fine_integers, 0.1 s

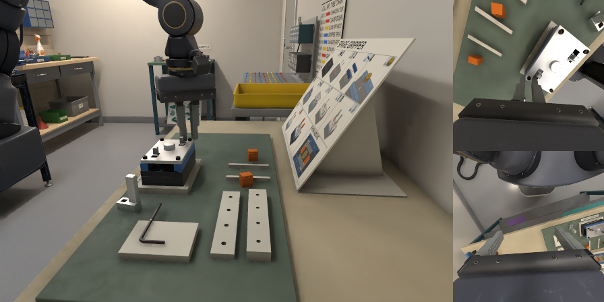R 274 -121 320, 0 0 -100, 0 100 0, 110. L 436 320 84, 0 0 -100, -77 -64 0, 13. Base. Camera 693 -208 266, -29 89 -36, 95 31 -1
27367,-12117,32025,0,-31395,19,11000,43610,31998,8355,-28409,13344,19,1286,0,0,0

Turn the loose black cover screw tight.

27368,-12093,32020,0,-31407,20,11000,43622,32017,8289,-28774,12614,16,0,-21,16,1
